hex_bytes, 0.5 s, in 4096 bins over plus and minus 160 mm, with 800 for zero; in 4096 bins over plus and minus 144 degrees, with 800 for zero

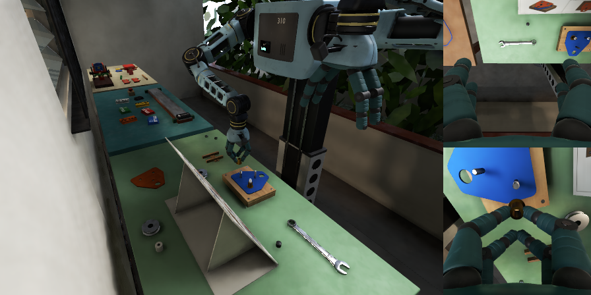R 54 510 799, 0 100 1, -97 0 -22, 11, tips 19 -14 131, 19 13 131, -19 6 130, -19 -6 130. L 222 169 434, 0 100 0, -48 0 88, 112, tips 19 66 131, 19 -66 131, -19 -66 131, -19 66 131. Base. Camera 620, -1 50 86, 100 2 0

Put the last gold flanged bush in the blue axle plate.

89681185B8017FE7D5FFF8008008008008008008008008008008008007FE8057FE800800800000800800800800800800800800800800800800800800800
